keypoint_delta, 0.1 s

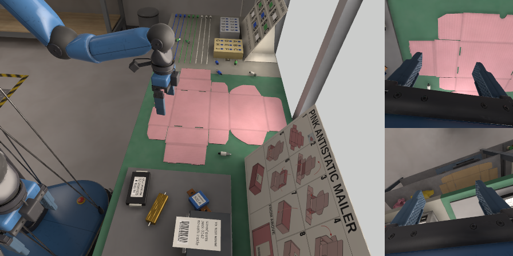R -344 584 249, 0 100 0, 23 0 97, 94. L -81 569 670, 0 100 0, 23 0 97, 94. Base. Camera 731, 1 72 69, 100 -1 0

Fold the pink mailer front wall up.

R500500500 L500500500 B501502501
